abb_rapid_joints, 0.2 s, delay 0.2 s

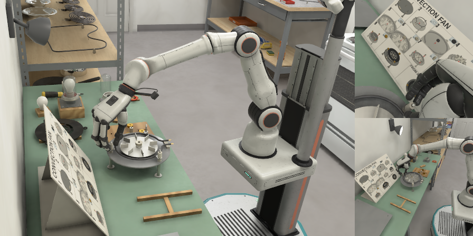R joints 14 19 92 18 45 -59, 726 -69 109, 2 2 -100, 96 26 3, 21, tips 21 45 176, 34 88 178, 9 87 178, -14 57 92, -30 56 82. Torso joints 385. Base. Camera 1146 1112 919, -44 -76 -48, -88 47 8
MoveAbsJ [13.6,19.3,91.6,18.4,44.5,-58.8], vmax, fine, tool0;
g_MoveTo 21.0;
Set_thumb [20.9,45.2,176.3];
Set_index [33.7,87.7,178.3];
Set_middle [9.3,87.3,178.2];
Set_ring [-14.4,57.1,92.3];
Set_little [-30.5,55.6,82.3];
Set_torso [384.6];
Set_base [0.0,0.0,0.0];

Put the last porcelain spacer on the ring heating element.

MoveAbsJ [15.0,15.2,90.7,13.6,48.5,-54.6], vmax, fine, tool0;
g_MoveTo 21.1;
Set_thumb [20.9,45.4,176.3];
Set_index [33.2,87.6,178.3];
Set_middle [9.3,87.4,178.1];
Set_ring [-14.4,57.2,93.5];
Set_little [-30.0,55.8,84.7];
Set_base [-0.1,0.1,0.0];
